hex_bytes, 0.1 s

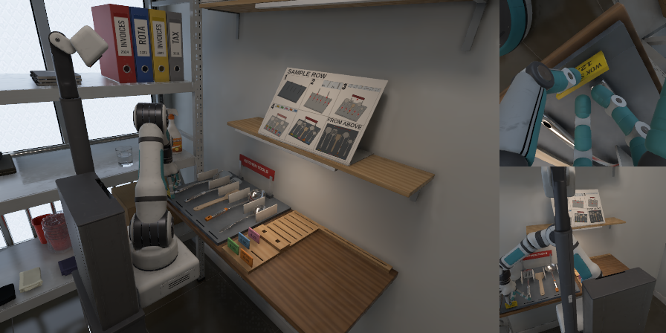R -372 697 1242, 2 100 5, 75 -5 66, 18, tips 0 -17 147, 112 -36 130, 10 14 146, -10 14 147, -112 -36 130. Base. Camera 748, 2 41 91, 100 -6 0

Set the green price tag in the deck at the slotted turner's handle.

7008097B9800800800E2A800800800800800800800800800800800800800800800800800800
